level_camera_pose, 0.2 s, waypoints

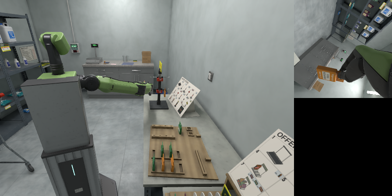R -31 528 1506, 23 12 97, -97 7 22, 0, tips 16 40 124, 17 53 126, 6 44 65, -10 43 57. Base. Camera 1579, 0 42 91, 100 -1 0
R492632627523512597403507522000t500500500i500500500m500500500r500500500 B500500500

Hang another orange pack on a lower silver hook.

R499630630538510592408504538000t502508497i500492498
